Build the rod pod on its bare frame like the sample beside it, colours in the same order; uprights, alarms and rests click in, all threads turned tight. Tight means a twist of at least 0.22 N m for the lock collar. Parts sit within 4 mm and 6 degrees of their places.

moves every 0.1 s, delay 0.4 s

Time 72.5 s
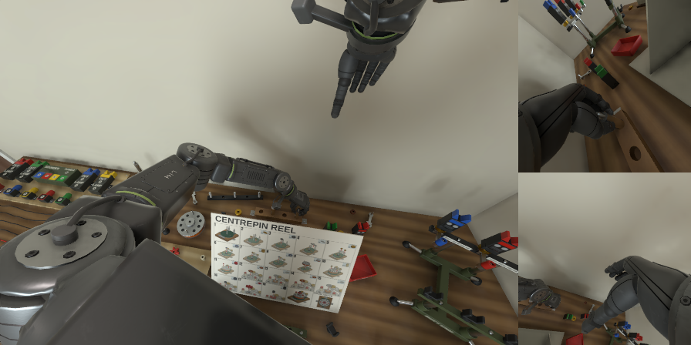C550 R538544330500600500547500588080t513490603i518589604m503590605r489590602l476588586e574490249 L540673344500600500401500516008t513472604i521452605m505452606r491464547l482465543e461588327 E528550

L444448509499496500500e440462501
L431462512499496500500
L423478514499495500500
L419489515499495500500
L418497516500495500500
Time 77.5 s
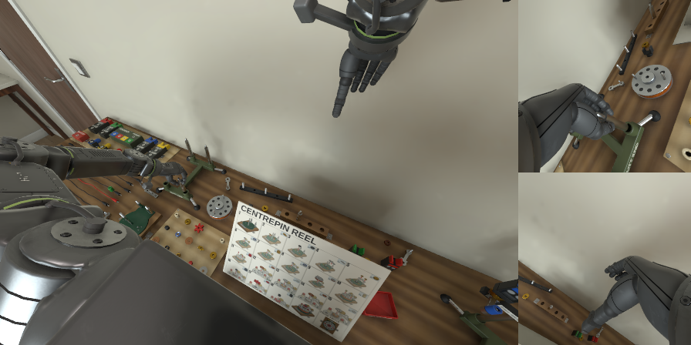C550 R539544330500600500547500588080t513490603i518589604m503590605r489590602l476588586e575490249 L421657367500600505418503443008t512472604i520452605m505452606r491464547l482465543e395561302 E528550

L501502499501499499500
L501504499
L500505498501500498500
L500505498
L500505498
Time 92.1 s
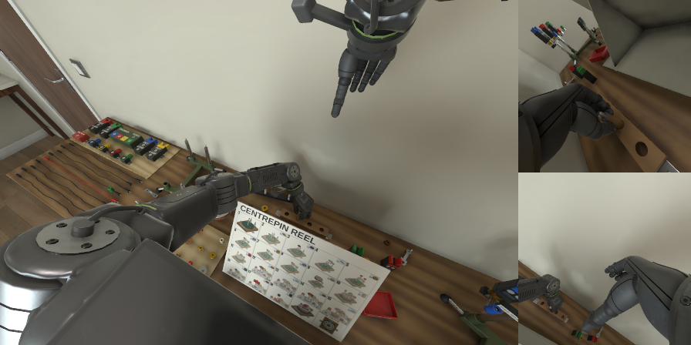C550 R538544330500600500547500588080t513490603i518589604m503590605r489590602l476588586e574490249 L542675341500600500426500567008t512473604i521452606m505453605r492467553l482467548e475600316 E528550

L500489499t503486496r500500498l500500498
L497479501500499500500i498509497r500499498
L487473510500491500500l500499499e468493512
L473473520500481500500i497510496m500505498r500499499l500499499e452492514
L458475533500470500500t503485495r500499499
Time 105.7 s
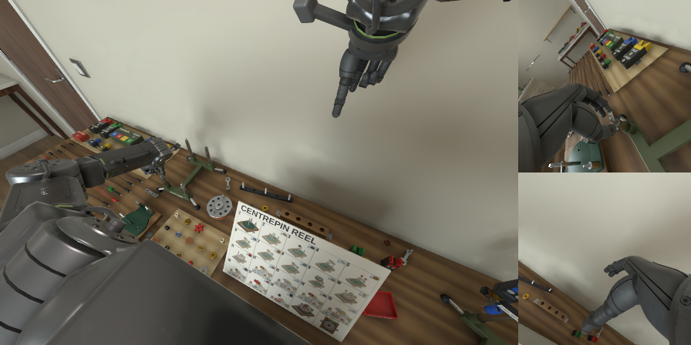C550 R539544330500600500547500588080t513489603i520589604m505590605r491533556l482532552e575490249 L397657379500600499591499458021t512477604i520444605m506444605r492466556l482467550e401577304 E528550

R554557480500494500500t500512500i500496500m500488500e542518487
R555560479500494500500t500507500i500496500m500495500e542521486
R554560479500494500500t500501500i501500500e545528487
R553560479500494500500t500510499i500493499m500496499r500501499l501500499e555545487
R554560478500495500500t500501500i500498500m500497500r500501500e561558484
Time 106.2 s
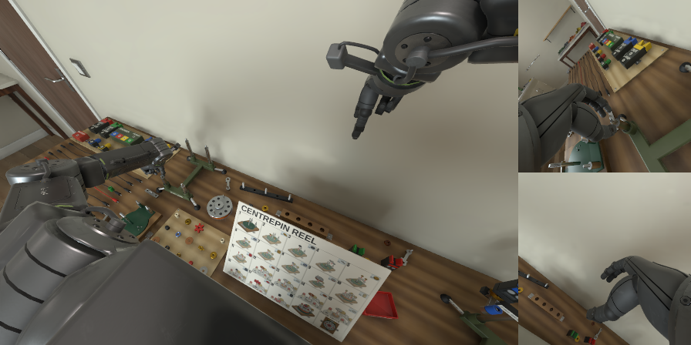C550 R551557326500600500542500591052t513506604i520569606m505572605r491533555l482533551e585493246 L397657379500600499591499458021t512477604i520444605m506444605r492466556l482467550e401577304 E528550

R556560477500496500500t500508499i499496499m500495499e560566478
R557559476500497500500t500497500i500501500m500500501r500500501e553568471
R557558474m500501500e545569464
R556557473e536565460
R556556472m500501500e527559458
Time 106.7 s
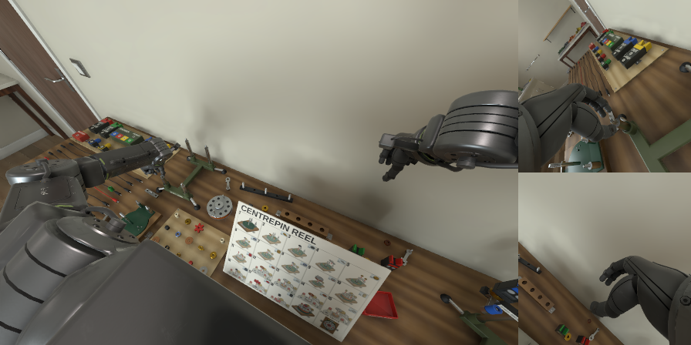C550 R573582318500600500534500594038t513515604i520565605m505566605r492534555l482533550e606507240 L397657379500600499591499458021t512477604i520444605m506444605r492466556l482467550e401577304 E528550

R555557472500502499500e519551460
R553560473e513546463
R547565475500503500500e507542475 L500499499
R540570479e504542482 Le501502501
R531575483500502500500e501541493
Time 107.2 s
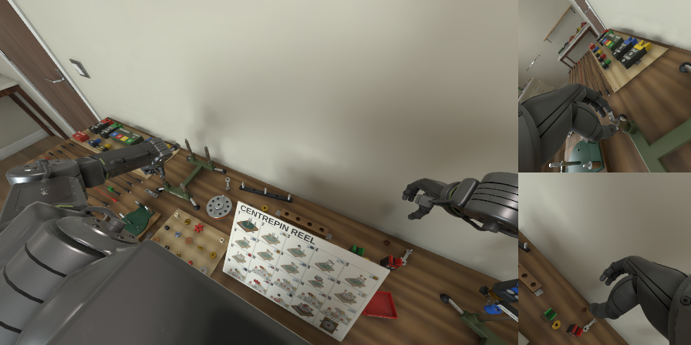C550 R596606309499600500532500595041t513512604i520565605m505566605r492534556l482533550e624535226 L396657379500600499591499458021t512477604i520444605m506444605r492466556l482467550e400577304 E528550

R524578486e499539503
R517580490
R511579493501501499500
R506572496e490547516
R502560497e489543513
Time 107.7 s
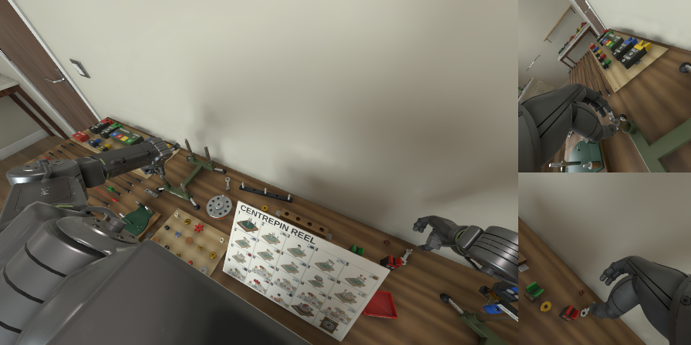C550 R613634300499600499535501594041t513512604i520566605m505566605r492534556l482533550e627553215 L396656379500600499591500458021t512477604i520444605m506444605r492466556l482467550e400577304 E528550

R499538499
R498519500
hold
hold
hold
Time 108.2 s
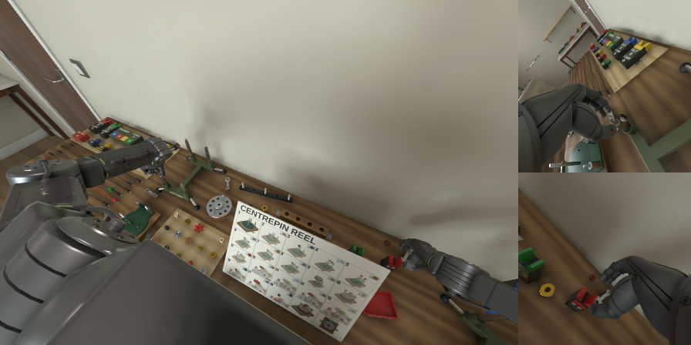C550 R618664298500600499536501593041t513512604i520566605m505566605r492534556l482533550e624570220 L396656379500600499591500458021t512477604i520444605m506444605r492466556l482467550e400577304 E528550

hold
hold
hold
R500499498
hold
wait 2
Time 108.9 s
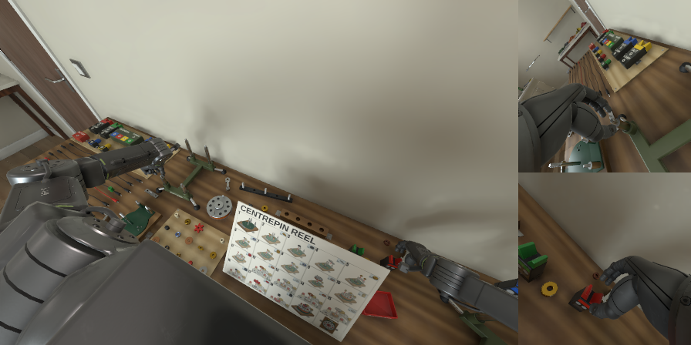C550 R617667298500600500536500593041t513512604i520566605m505566605r492534556l482533550e623574221 L396657379500600499591500458021t512477604i520444605m506444605r492466556l482467550e400577304 E528550

R500514499
R500528500500500501500e491524504
R500536500e487535502
R500532499e487534498
R501521498e491523497
Re495512498
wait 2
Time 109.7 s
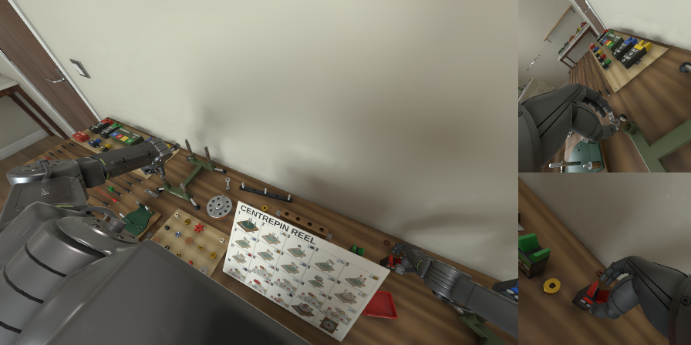C550 R617674298500600500536500593041t513512604i520566605m505566605r492534556l482533550e621579222 L396657379500600499591499458021t512477604i520444605m506444605r492466556l482467550e400577304 E528550

hold
Rt500503500i500497500m500497500
Rt500505500i500495500m500495500
Rt500505500m500495500
Rt500504500i500496500m500495500
